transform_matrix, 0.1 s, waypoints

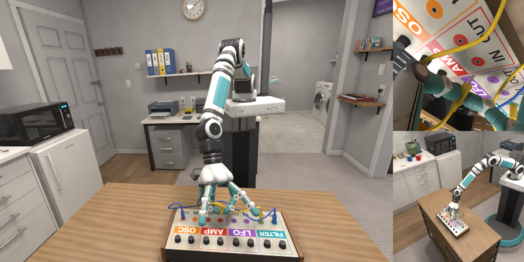R 747 -309 91, 52 2 -85, 20 97 14, 76, tips 0 -8 129, 111 -36 130, 6 13 133, -68 94 130, -111 -36 130. Base. Camera 1172 -397 505, -94 7 -33, 10 99 -7
matrix: -0.828 0.202 0.524 0.747 0.246 0.969 0.017 -0.309 -0.504 0.143 -0.852 0.091; gripper: 0.076; thumb: 0.000 -0.008 0.129; index: 0.111 -0.036 0.130; middle: 0.006 0.013 0.133; ring: -0.068 0.094 0.130; little: -0.111 -0.036 0.130
base: 0.000 0.000 0.000

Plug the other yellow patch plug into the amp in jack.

matrix: -0.817 0.199 0.542 0.746 0.247 0.969 0.017 -0.310 -0.522 0.147 -0.840 0.075; gripper: 0.061; thumb: 0.000 0.002 0.121; index: 0.112 -0.036 0.129; middle: 0.001 -0.003 0.121; ring: -0.069 0.095 0.129
